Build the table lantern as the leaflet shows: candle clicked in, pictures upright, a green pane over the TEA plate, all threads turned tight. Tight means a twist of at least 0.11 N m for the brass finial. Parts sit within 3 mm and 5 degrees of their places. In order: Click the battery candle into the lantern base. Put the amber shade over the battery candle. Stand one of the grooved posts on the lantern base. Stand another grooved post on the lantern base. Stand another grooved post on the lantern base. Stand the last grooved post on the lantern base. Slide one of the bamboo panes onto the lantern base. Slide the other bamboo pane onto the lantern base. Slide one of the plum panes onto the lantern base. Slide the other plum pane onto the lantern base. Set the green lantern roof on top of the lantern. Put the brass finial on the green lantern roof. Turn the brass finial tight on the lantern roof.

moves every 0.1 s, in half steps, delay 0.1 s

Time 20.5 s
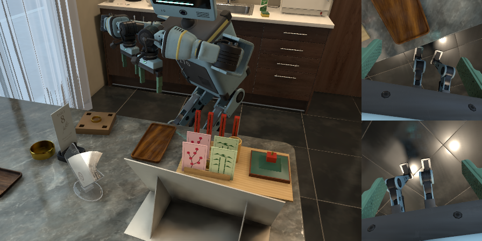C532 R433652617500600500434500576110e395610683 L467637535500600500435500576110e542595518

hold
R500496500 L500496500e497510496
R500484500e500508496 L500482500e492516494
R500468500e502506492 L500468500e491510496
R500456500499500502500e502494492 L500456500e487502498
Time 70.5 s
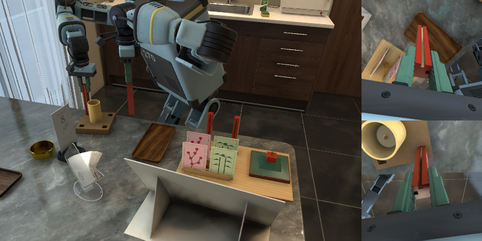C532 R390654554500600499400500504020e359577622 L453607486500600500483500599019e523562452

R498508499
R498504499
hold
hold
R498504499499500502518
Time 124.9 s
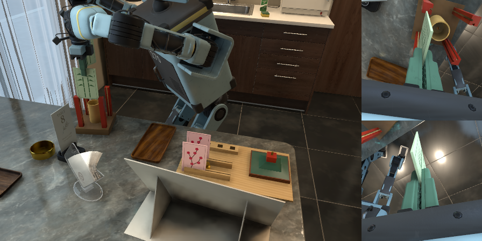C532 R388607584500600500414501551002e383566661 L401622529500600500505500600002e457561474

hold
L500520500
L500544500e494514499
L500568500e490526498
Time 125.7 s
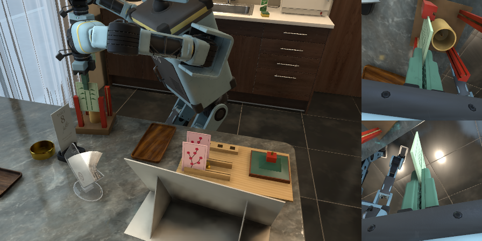C532 R388607584500600500414501551002e383565661 L401642529500600501505499600002e453571473

L500572500
L500554500
L500538500e494516504
L500520500
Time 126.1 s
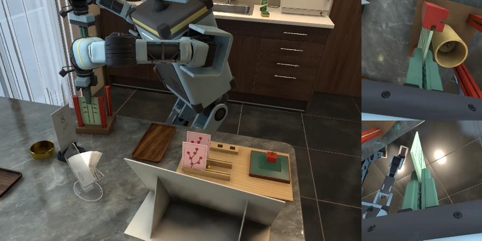C532 R388607584500600500414501551002e383566661 L401656529500600501505499600002e451578474

hold
hold
hold
L502506501500500500520
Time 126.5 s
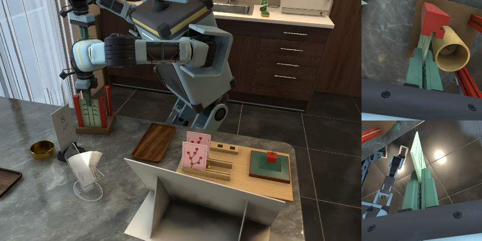C532 R388607584500600500414501551002e383566661 L401657529500600501505499600002e451578474

hold
hold
hold
R503500493500506500500 L501488498
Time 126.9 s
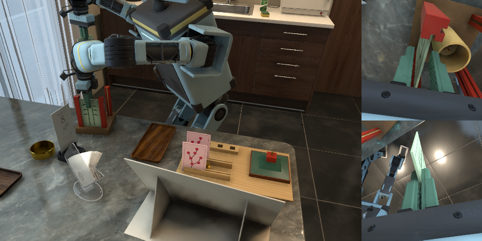C532 R388607584500600500414501551002e383566661 L402658529500600500505500600022e451578474

R509502482500518500500 L500468500
R514506467500532500500 L505446494
R520508452500546500500 L518428482
R526510441500558500500 L537422464500498500500
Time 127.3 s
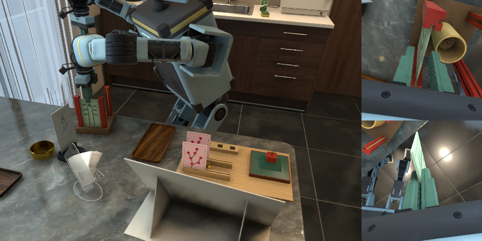C532 R391608577500600500428501569002e381563654 L403647527500600500505500600022e454573471

R528510436501562498500e495468431 L561428442500496500500e568450446
R530510432501564498500 L575434431500496500500e584452436
R530510432500566500500 L578436429501496498500e591466435
R528512436500564500500 L579436427501496498500e597472440
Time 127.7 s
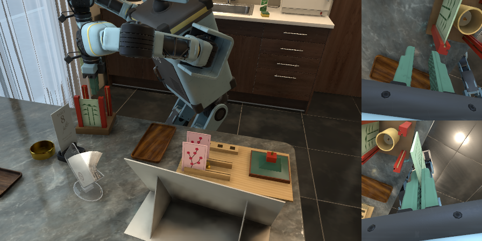C532 R398611563501600500468500595002e380556639 L418632513499600500502500600022e471563458

R526512441500560500500 L576436428501496498500e600476448
R520518454500546500500 L578438429499496497500e604482454
R512524470500528500500 L578436429499496497500
R506522487500514500500 L575438431
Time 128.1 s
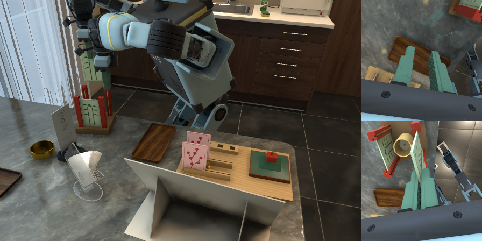C532 R402615553501600500502500600002e381554627 L435618497499600500499500600022e494559447

L568442435501496498500
L556452447
R500500500 L540466462
L523482475
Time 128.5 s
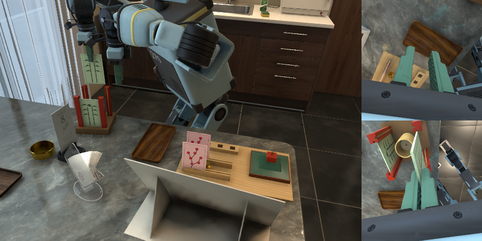C532 R402616552501600500505500600002e381554627 L447607486499600501497499600022e511561443

L510494489498498499500e513494502
L501498498
hold
hold
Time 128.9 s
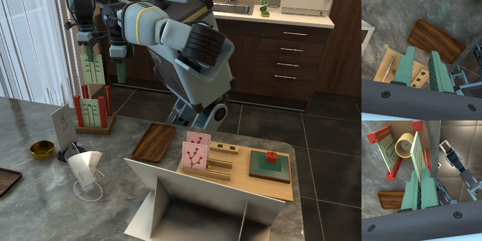C532 R402616552501600500504500600002e381554627 L448606484500600500497500600022e513560443

R501508503
R499516506
R498516504
R499510502
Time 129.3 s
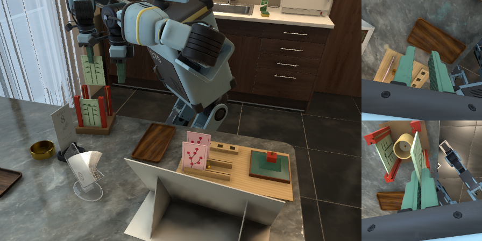C532 R402618553501600500504500600002e380555627 L448607484500600500497500600022e513560443

R500508500
R500510500
R500512500
R500512500
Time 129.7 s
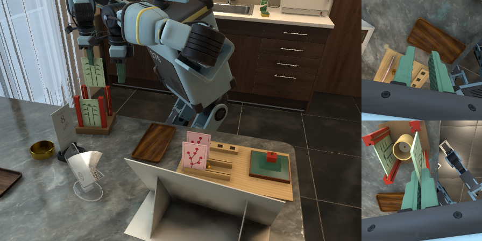C532 R402621553501600500504500600002e380556627 L448607484500600500497500600022e513560443

hold
hold
hold
R500520500
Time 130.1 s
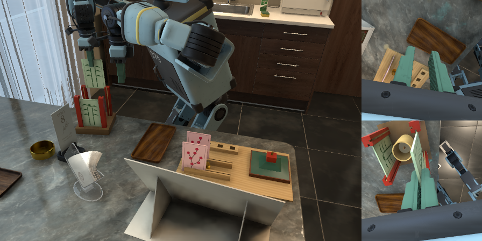C532 R402622553501600500504500600002e380556627 L448607484500600500497500600022e513560443

R500544500
R500566500
R500578500e488532488
R500584500e488532488
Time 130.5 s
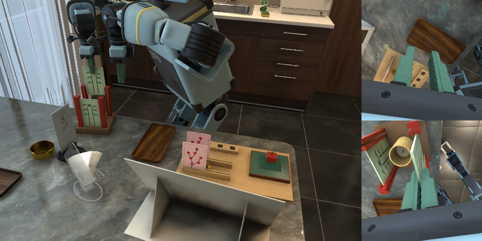C532 R402635553501600501504499600002e377562624 L448607484500600500497500600022e513560443

R500584500
R500580500
R499574502499500502500
R497556501
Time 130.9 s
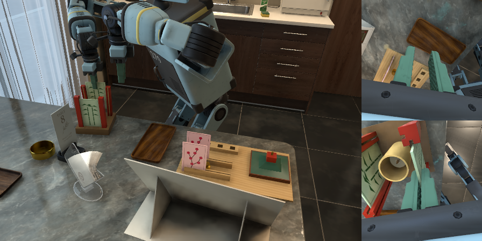C532 R402652553502600500504500600002e375571621 L448606484500600500497500600022e513560443

R497540501
R497524501
R500508500
hold
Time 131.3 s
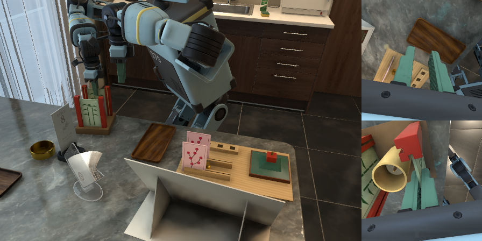C532 R402657553500600500504500600002e374574620 L448606484500600500497500600022e513560443

hold
R499508502499500497520
hold
R498502499
hold
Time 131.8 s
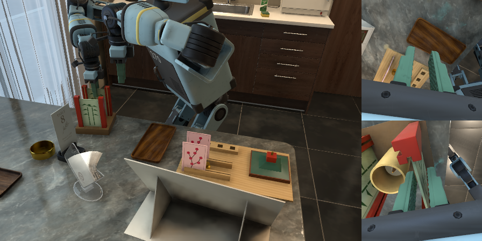C532 R402658553501600500504500600022e374575620 L448607484500600500497500600022e513561443

R500488500e503484499
R500472500e505476504
R498448504499496502500
R496428509499490502500
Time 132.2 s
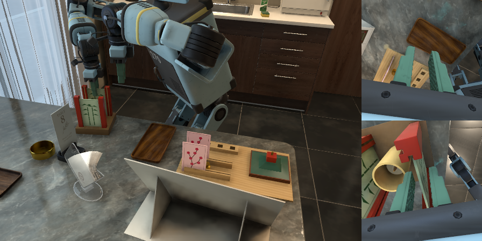C532 R402654553501600500504500600022e375570622 L448606484500600500497500600022e513560443

R490420526500474500500
R482416547500452500500
R475418561500438500500
R473418567502434501500
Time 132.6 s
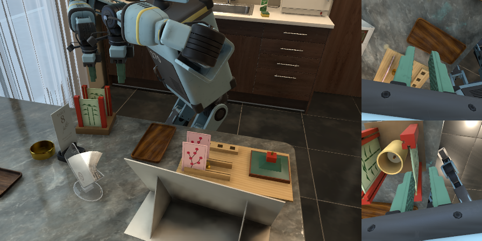C532 R399636560501600499478501597022e377564636 L448607484500600500497500600022e513560443

R473418567502432501500e520482585
R474418565502432501500
R475422561502438501500
R479432554502446501500
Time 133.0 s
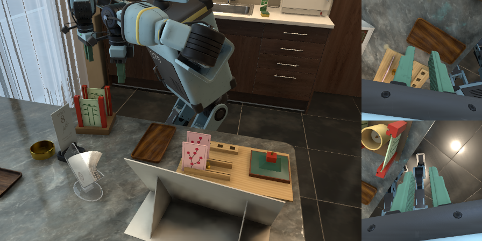C532 R393618575500600499433500575022e381562654 L448607484500600500497500600022e513560443

R482448542500458500500
R486464529501470498500
R492478516503482499500
hold
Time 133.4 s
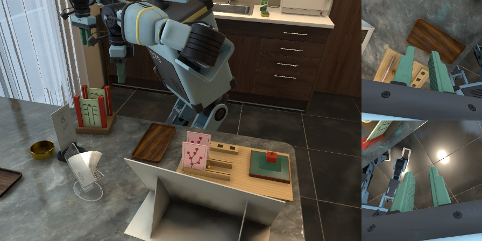C532 R390607583500600499415501552022e384563660 L448606485500600500497500600022e513560443

hold
hold
B500500502
B500502509
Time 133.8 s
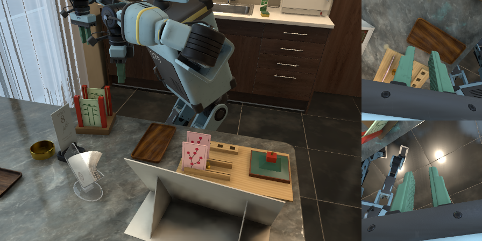C532 R390607584500600500414500551022e383563660 L448607484500600500497500600022e513560443

R500500500 B499504519
B499506529
B499507539
B498509547
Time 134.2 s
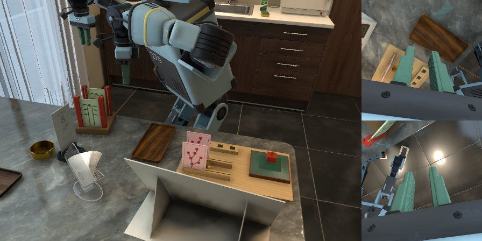C532 R391607575500600500411500545022e379563648 L456606480500600500490500599022e526560443

B497510555
B497512562
B497513567
B497514572
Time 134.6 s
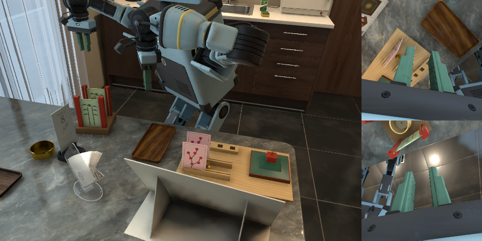C532 R398607553500600500404500529022e373563621 L478606470500600500473500596022e555560446

B497514576
B497514579
B496515580
B496515579
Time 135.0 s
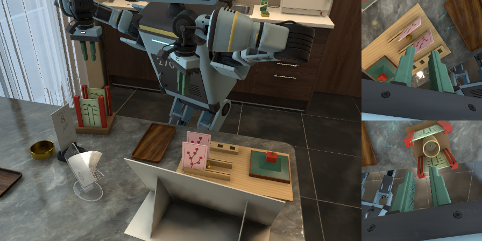C532 R412607525500600500400500506022e372563585 L509607463500600500451500587022e591560459

B496514577
B497514575
B497513571
B497512565
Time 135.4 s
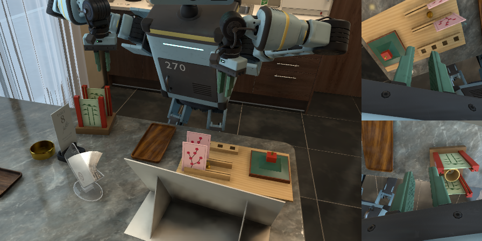C532 R430607504500600500401500485022e376563559 L538607464500600500434500575022e614560473

B498511560
B498510553
B498509544
B499507535
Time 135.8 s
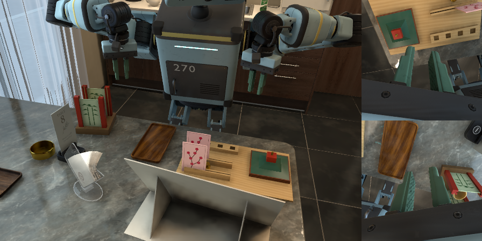C532 R451607487500600500406500466022e389563529 L565607470500600500420500560022e639560496

B499505526
B499503516
hold
hold
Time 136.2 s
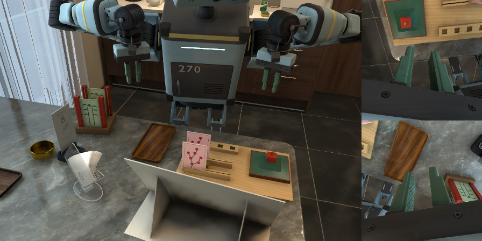C532 R459607483500600500409500459022e393563522 L574607473500600500416500555022e645560503

hold
hold
hold
hold
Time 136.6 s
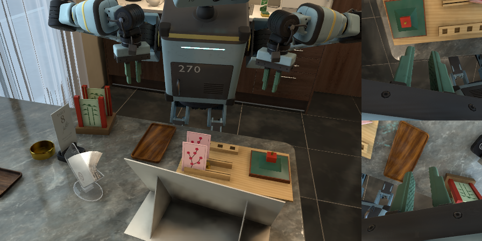C532 R459607483500600500409500460022e392563522 L573607473500600500416500555022e645560502

hold
L486512502500510500500
L470524503500520500500
L450540503500532500500
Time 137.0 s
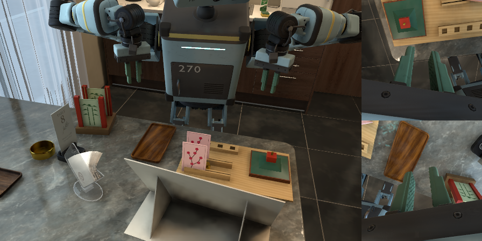C532 R459607483500600500409500460022e392563522 L570609474500600500421500561022e643561500

L434554504500544500500
L420566506500554500500e437506441
L411572506498560499500
L408576507498564499500
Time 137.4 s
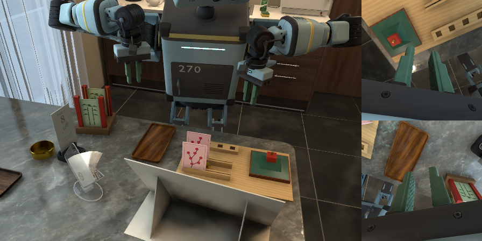C532 R459607483500600500409500460022e392563522 L553623475501600500450500586022e629562487

L405576508500564500500
L406574506500562500500e405532444
L408574507499562502500e407532454
L418568505499556502500
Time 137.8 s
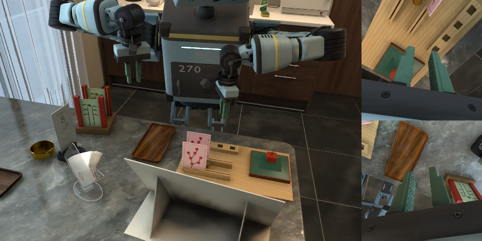C532 R459607483500600500409500460022e393563522 L533639477501600500496500600022e609569475

L429558504500548500500
L448542502500536500500
L466528502500522500500
L484514501499510502500
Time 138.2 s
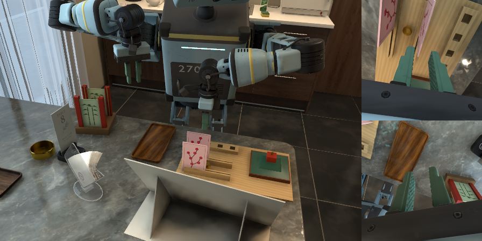C532 R459607483500600500409500460022e392563522 L522649478501600500522499598022e597575471

hold
hold
L490512502500500500500
L480528506
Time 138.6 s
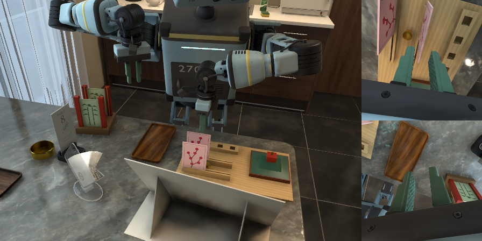C532 R459607483500600500409500460022e392563522 L520650478500600500525500597022e595576470

L481546507
L490552502e485526495
L497546501e488522497
L500534500e499516497
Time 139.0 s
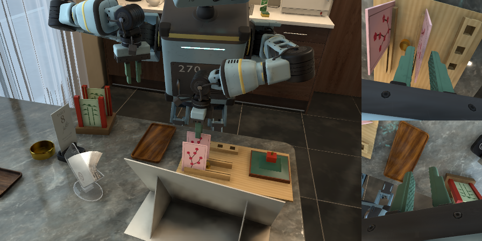C532 R459607483500600500409500460022e392563522 L517661479500600500525500597022e590582469

L500518500e501512498
Le500502500
L500500500
hold
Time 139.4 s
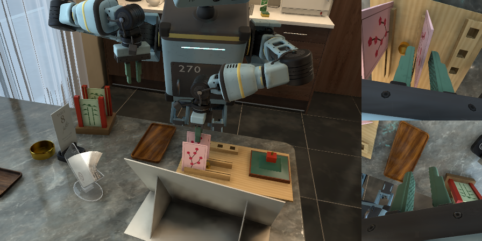C532 R459607483500600500409500460022e392562522 L517663479500600500525500597022e590584469

L500502500502500501478
hold
hold
hold
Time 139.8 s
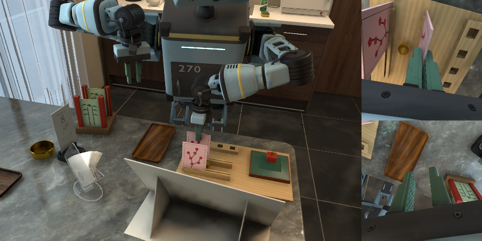C532 R459607483500600500409500460022e392563522 L517663479500600501525499597002e590584469

R503502499 L500496500
R513512495500494500500 L500480500
R528524487500484500500 L503458499500498500500
R550540479500474500500 L519438498500488500500
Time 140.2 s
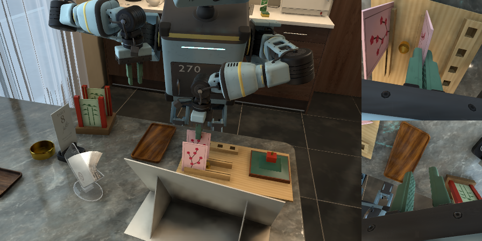C532 R462610482500600500411500455022e394563519 L517659479500600501524499597002e591582469

R567552472500468500500 L539426497500476500500e545452512
R580562467500460500500 L563422492500460500500e568446521
R585570465500456500500 L584424491500448500500e590452529
R589572462500456500500 L593424491500442500500e598454540
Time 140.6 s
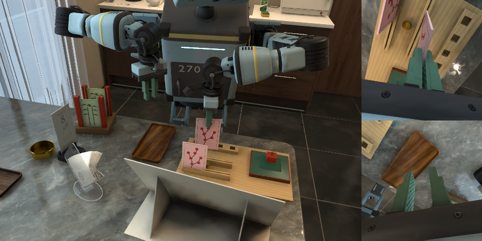C532 R478623475500600501428500431022e406565504 L530642477499600500496500600002e606571474

R589574462500454500500 L593426491503442499500
R589572462498454499500e579536436 L591424490503442499500
R588572464499456497500e581534446 L593422491500440500500
R580566467499460497500 L593422491500440500500
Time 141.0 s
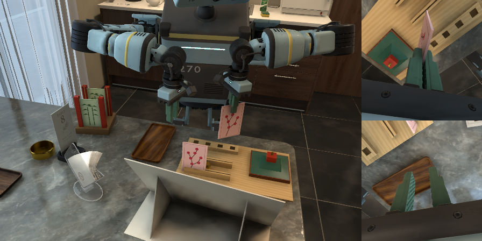C532 R498639467499600501455501411022e424573489 L550625475499600500453499588002e627564485

R570556469498464499500 L590426492501442498500
R551542476498472499500 L581434492501448498500
R534528485500482500500 L570442491501454498500e548490552
R515514492 L552456494501466498500e530488539
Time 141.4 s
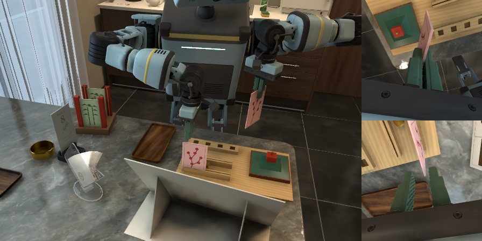C532 R510649462499600501475501403022e437580483 L568611473499600500423499564002e641561498

L533472496500478500500
R500500500498500499500 L515486496500490500500
L505496498
hold
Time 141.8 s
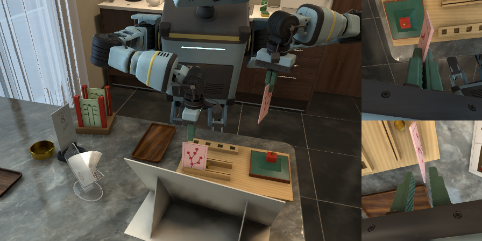C532 R510649462499600500476500403022e437580483 L573607473499600500417499555002e644561502

hold
hold
hold
L498500499
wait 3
R512512497501500498500
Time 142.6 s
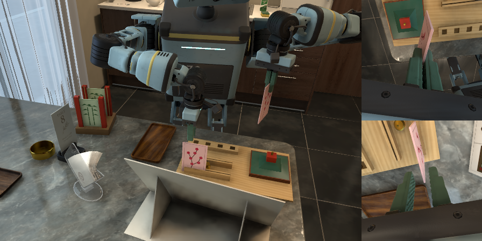C532 R510649462500600500475500403022e437580483 L572607473500600500417500556002e644561502

R522528495
R521546497 L500500500
R512556497498500499500e519526493
R504550500
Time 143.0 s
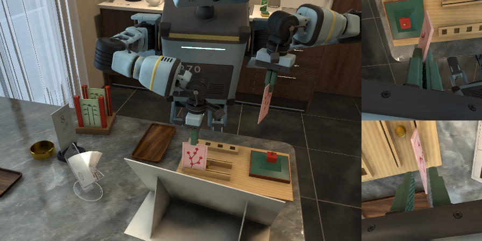C532 R514657461500600501475501403022e441585481 L572607473500600500417499556002e644560502

R502534501
R500518500
hold
hold
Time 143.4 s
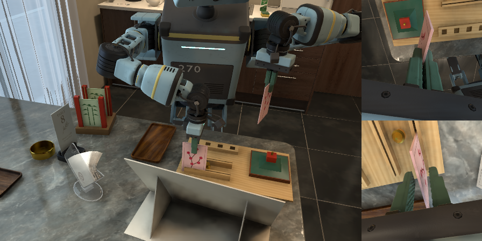C532 R514663461501600500475500403022e442588481 L572607473500600500417500556002e644560502

hold
R500500500500498500478
hold
R500500500500500500500
hold
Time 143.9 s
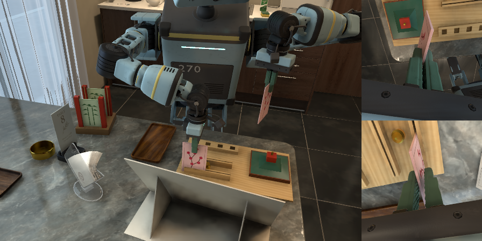C532 R514663461501600500476500403003e442588481 L572607473500600500417499556002e644560502

R500488500
R500468500
R489448504500506500500
R470430512500514500500
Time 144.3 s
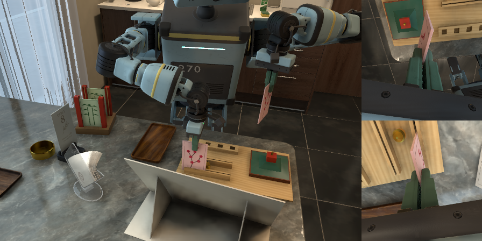C532 R514660461501600500476500403002e441586481 L572607473500600500417499556002e644560502

R446422521500524500500e442446524
R425422528500534500500
R411424533502542501500
R408426536502542501500
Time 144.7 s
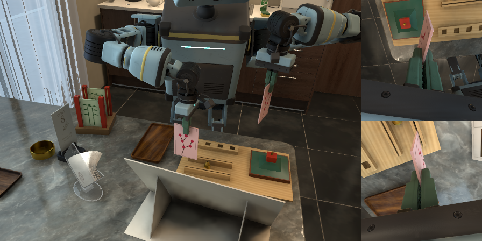C532 R501642466501600499456500410002e424574489 L572607473499600500417499556002e644560502

R408426536502542501500e415460562
R408426536502542501500e421458569
R408424536502542501500
R409422534502544501500
